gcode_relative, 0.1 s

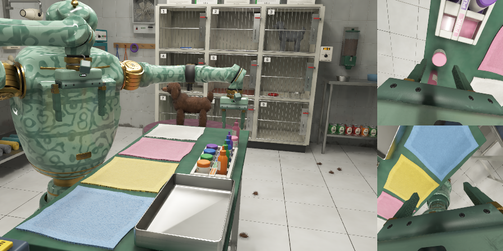R 453 -131 237, 0 0 -100, 0 -100 0, 110. L 426 535 102, 2 -1 -100, -81 -58 -1, 63. Base. Camera 1302 -501 430, -72 65 -24, 66 75 3

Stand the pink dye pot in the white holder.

T2 G91 G1 X0.5 Y0.3 Z-13.9 A-0.1 B0.2 C0.0 S60.3
